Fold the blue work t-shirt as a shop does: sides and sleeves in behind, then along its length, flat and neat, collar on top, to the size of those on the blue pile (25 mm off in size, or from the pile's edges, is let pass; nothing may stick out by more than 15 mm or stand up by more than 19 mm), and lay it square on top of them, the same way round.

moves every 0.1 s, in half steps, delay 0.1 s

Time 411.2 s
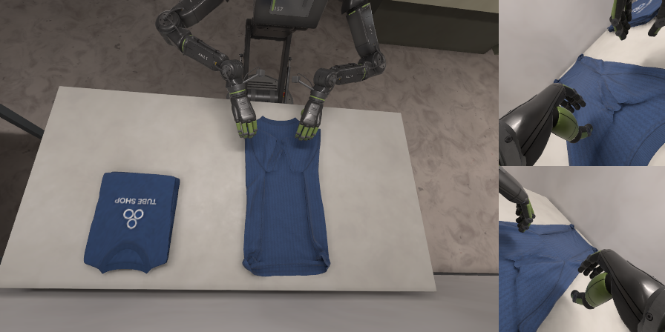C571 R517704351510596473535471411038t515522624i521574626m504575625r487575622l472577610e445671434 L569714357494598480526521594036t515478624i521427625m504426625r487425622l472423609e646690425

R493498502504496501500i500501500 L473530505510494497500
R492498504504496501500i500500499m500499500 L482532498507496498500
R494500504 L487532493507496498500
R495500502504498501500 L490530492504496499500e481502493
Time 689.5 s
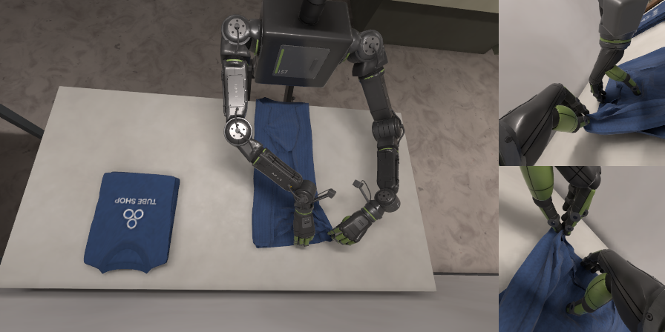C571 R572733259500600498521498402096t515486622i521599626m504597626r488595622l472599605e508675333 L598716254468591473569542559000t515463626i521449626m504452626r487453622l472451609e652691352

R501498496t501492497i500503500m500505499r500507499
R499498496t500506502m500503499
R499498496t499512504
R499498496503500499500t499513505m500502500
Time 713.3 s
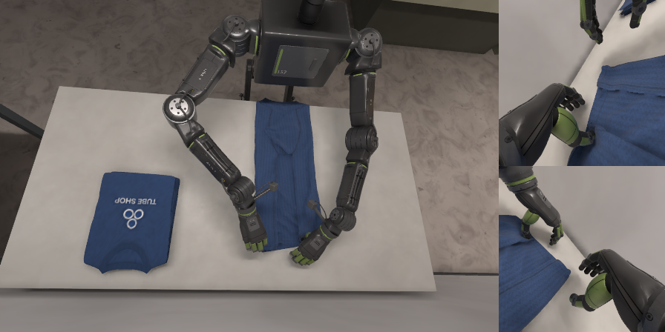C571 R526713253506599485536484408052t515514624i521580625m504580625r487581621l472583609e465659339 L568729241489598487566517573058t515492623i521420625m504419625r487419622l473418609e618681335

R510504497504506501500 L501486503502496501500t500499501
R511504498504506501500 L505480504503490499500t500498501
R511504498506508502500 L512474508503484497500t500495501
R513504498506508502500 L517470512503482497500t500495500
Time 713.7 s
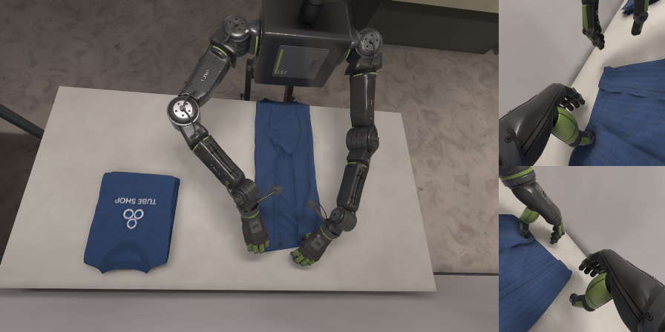C571 R527715252505599488533487406052t515514624i521580625m504580625r487581621l472583609e469659337 L569726241490599488562515577057t515492624i521420625m504419625r487419622l473418609e621680335

R514504496503508503500 L523470514504482495500
R516506497503508503500 L526474518506480496500e532490501
R514506496504508501500 L524478515505480498500
R511504498504506501500 L525484513505478498500
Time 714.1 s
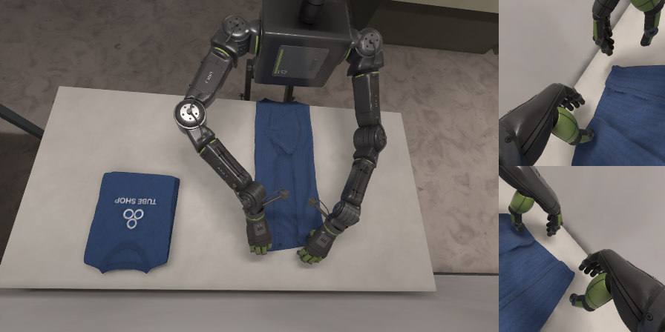C571 R530717251502600491527491404052t515514624i521580625m504580625r487581621l472583609e473659335 L574721244495599490550511586053t515487624i521420625m504419625r487419622l473418609e628679336

R511504500504506501500 L524488515505478498500
R511504500502506501500 L524488515505478498500
R509502499502506501500 L525490513504478499500
R509502499502506501500 L526492511504480499500
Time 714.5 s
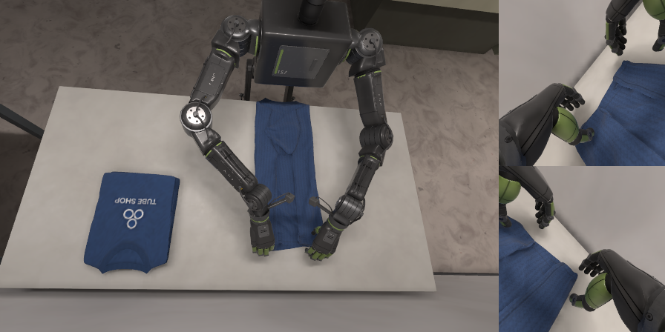C571 R533718250501600494522494403052t515514624i521580625m504580625r487581621l472583609e477660334 L579718247498600493535507593053t515487624i521420625m504419625r487419622l473418609e633679337

R509502499502504501500 L524494511503482499500
R509502499502504501500 L521494512503482499500
R508502501502504501500 L521496512503484497500
R506500502502502501500 L518496509503488499500
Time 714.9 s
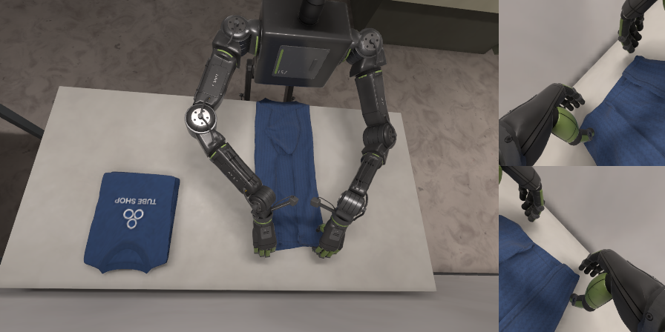C571 R535719249501600496519496402052t515514624i521580625m504580625r487581621l472583609e480660333 L585718249499600496520504598053t515487624i521420625m504419625r487419622l473418609e636680338

R502498501502502501500 L509498505503494499500
L503498503
R501498503 L499496502500500500500
hold
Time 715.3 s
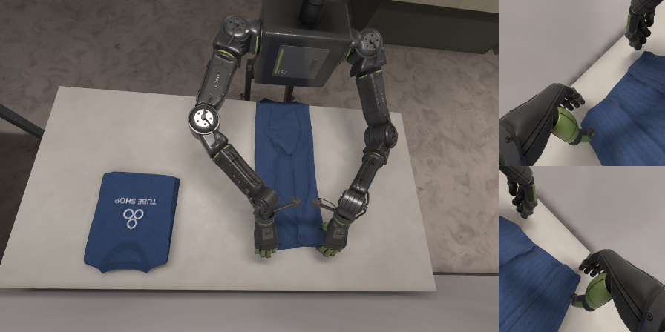C571 R535719249500600497518497402052t515514624i521580625m504580625r487581621l472583609e481660333 L587718250500600497517503598053t515487624i521420625m504419625r487419622l473418609e636680338

L499498504
R497498508 L499498508 B502500500
R497498514 L497498514 B505501500
R495498520 L496498518 B508501500
R496500522 L496500522 B511502501
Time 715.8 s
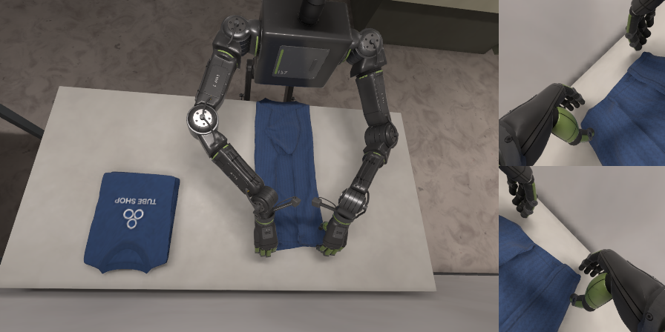C571 R535719250500600496518496402052t515514624i521580625m504580625r487581621l472583609e479660331 L586717250500600496517504598053t515487624i521420625m504419625r487419622l473418609e638680337

R493498525 L496500524 B513502501
R494498528 L495498526 B513502501
R494498528 L495496526 B512502500
R495496526 L496496524 B510501500
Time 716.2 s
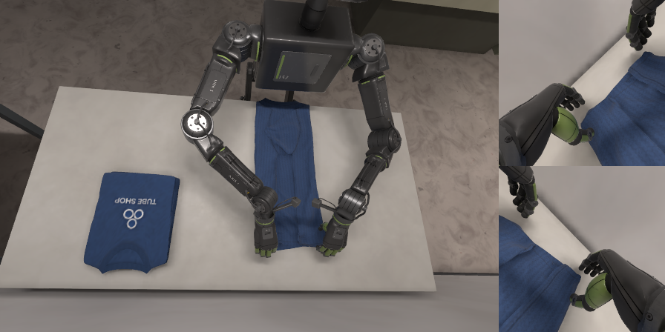C571 R535719249500600496518496402052t515514624i521580625m504580625r487581621l472583609e475660327 L587718250500600497517503599053t515487624i521420625m504419625r487419622l473418609e642682333

R495496520 L495496520 B508501500
R498498512 L498496512 B505501501
hold
hold
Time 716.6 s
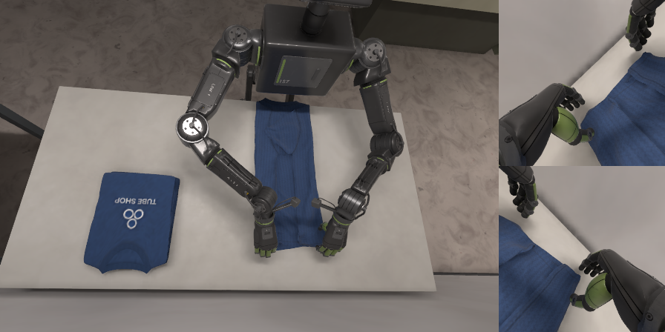C571 R535719249500600497518497402052t515514624i521580625m504580625r487581621l472583609e474660326 L587718249500600497517503599053t515487624i521420625m504419625r487419622l473418609e643683332

hold
R499496502
hold
hold
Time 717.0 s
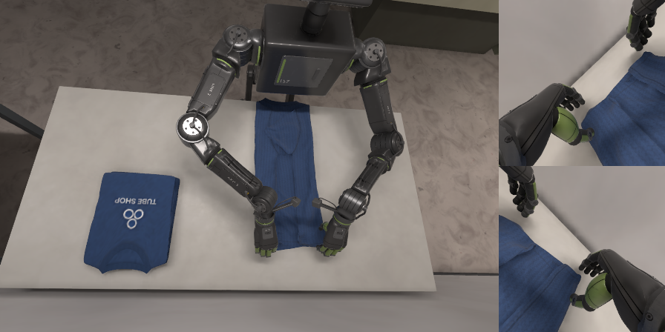C571 R535719250500600497518497402052t515514624i521580625m504580625r487581621l472583609e474660326 L587718250500600497517503599053t515487624i521420625m504419625r487419622l473418609e643683332

hold
hold
R504498501500492500500t500505500i500496500m500497500r500497500l500495500
R506498500500484500500t500506500i500495500m500490500r500495500l500493500
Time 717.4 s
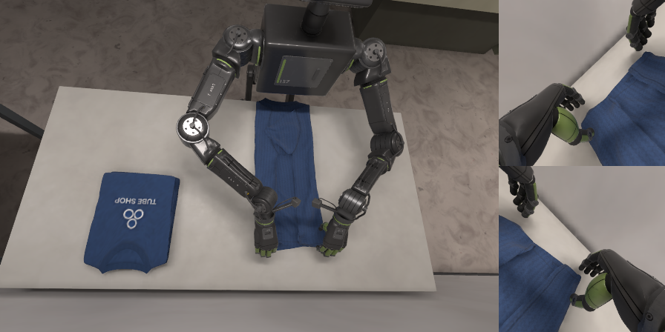C571 R536719249500600497521497402050t515515624i521580625m504580625r487580621l472582609e474660326 L587718250500600497517503599053t515487624i521420625m504419625r487419622l473418609e643683332

R509500499500478500500i500495500m500495500r500495500l500493500
R511500500500476500500t500504500i500495500m500495500r500495500l500494500
R511500500498474499500t500503500i500495500m500497500r500495500
R511500498498470499500t500503500i500496500r500496500
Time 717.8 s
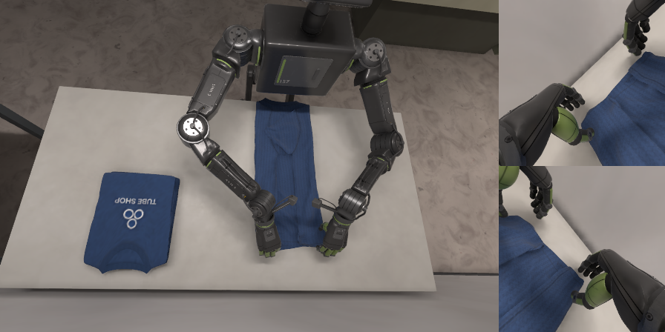C571 R538720249501600497538497408037t515520624i521573625m504572625r487573621l472573609e474661326 L587718250500600497517503599053t515487624i521420625m504419625r487419622l473418609e643683332

R513502498500468500500t500501500i500499500m500499500
R516502497500468500500t500506499i500497499m500498499
R514504496500466500500t500501500i500499500m500499500
R516504497500466500500t500505499i500497500m500498500
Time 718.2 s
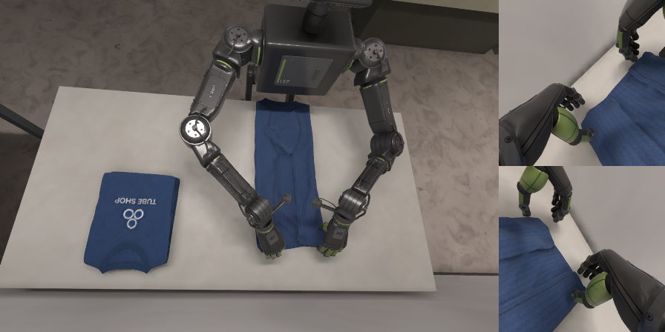C571 R541721247502600498562497422030t515524624i521570625m504570625r487571621l472573609e477663325 L587718250500600497517503599053t515487624i521420625m504419625r487419622l473418609e643683332

R518506498500468500500t500501500i500501500m500500501
R520508497501470503500t500499500i500501500m500501500
R518510496501472503500
R517510495501472503500t500498501
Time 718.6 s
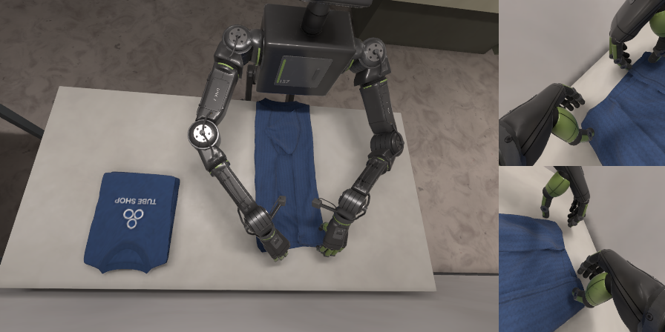C571 R545723246502600499577498436031t515524624i521570625m504570625r487571621l472573609e484666323 L587718250500600497517503599053t515487624i521420625m504419625r487419622l473418609e643683332

R514512496501470504500
R513512500501472503500
R506512500499480502500
R501512503499490502500
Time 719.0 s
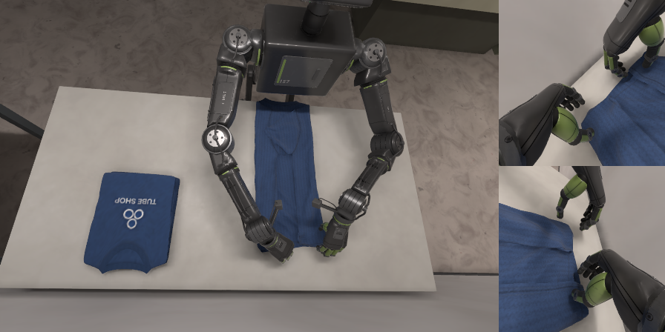C571 R548727245500600500588500453032t515523625i521570625m504570625r487571621l472573609e494669322 L587718250500600497517503599053t515487624i521420625m504419625r487419622l473418609e643683332

R501510504501496503500
R501508503
R499510502501500503500
R499510504
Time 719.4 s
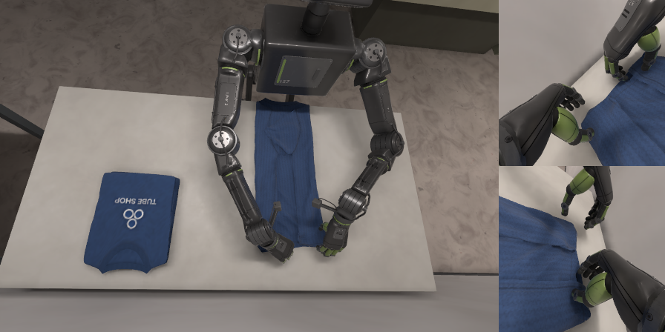C571 R548729245498600501589502453032t515523625i521570625m504570625r487571621l472573609e497669322 L587718250500600497517503599053t515487624i521420625m504419625r487419622l473418609e643683332

R501508504499500502500
R499506502499500502500
R499506502
R499504504
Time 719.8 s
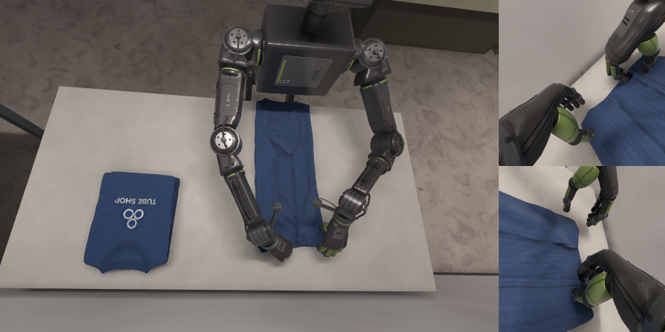C571 R548731245497600501589503454032t515523625i521570625m504570625r487571621l472573609e499670322 L587718250500600497517503599053t515487624i521420625m504419625r487419622l473418609e643683332

R499502504
R499498504
hold
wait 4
R498496506
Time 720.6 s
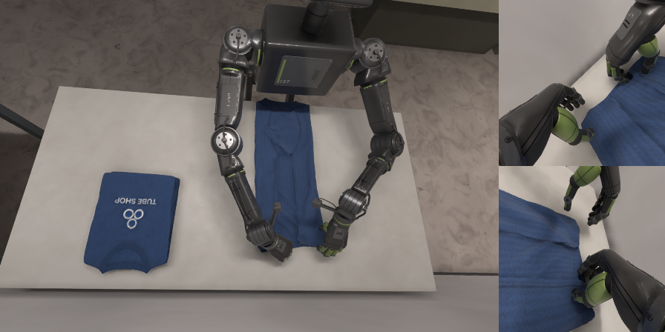C571 R548732245497600501589503454032t515523625i521570625m504570625r487571621l472573609e499671322 L587718250500600497517503599053t515487624i521420625m504419625r487419622l473418609e643683332

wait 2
R499498504
hold
R499496504t500506499i500496500m500496500r500495500l500495500
R499494504
